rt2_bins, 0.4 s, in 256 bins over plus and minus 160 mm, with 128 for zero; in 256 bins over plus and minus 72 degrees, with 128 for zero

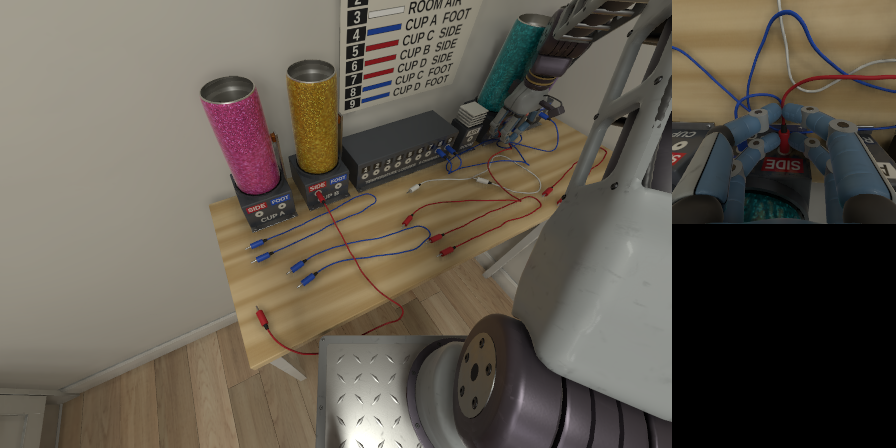R 931 -294 48, 8 -6 -99, -43 90 -9, 0, tips 19 -10 145, 18 6 144, -18 12 146, -18 -12 146. Base. Head 0 55. Camera 304 190 493, 58 0 -82, 0 -100 0

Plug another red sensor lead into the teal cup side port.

0 128 128 128 128 128 128 220 128 127 128 128 131 128 128 131 129 128 125 129 128 128 128 128 128
